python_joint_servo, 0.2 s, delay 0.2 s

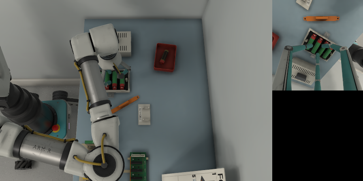R joints 91 26 -87 128 86 -94 -73, 436 27 47, 0 0 -100, -100 7 0, 37, tips 0 -27 199, 21 12 199, -20 12 199. Torso joints 263. Camera 495 -417 1071, 3 35 -94, 100 -8 0
arm.servo_j([1.591, 0.445, -1.516, 2.242, 1.510, -1.636, -1.280])
arm.gripper.move(0.037)
arm.move_thumb(0.000, -0.027, 0.199)
arm.move_index(0.021, 0.012, 0.199)
arm.move_middle(-0.020, 0.012, 0.199)
torso.move(0.263)

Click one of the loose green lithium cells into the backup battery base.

arm.servo_j([1.586, 0.446, -1.520, 2.234, 1.503, -1.632, -1.280])
arm.gripper.move(0.010)
arm.move_thumb(0.000, -0.011, 0.199)
arm.move_index(0.009, 0.006, 0.199)
arm.move_middle(-0.010, 0.006, 0.199)
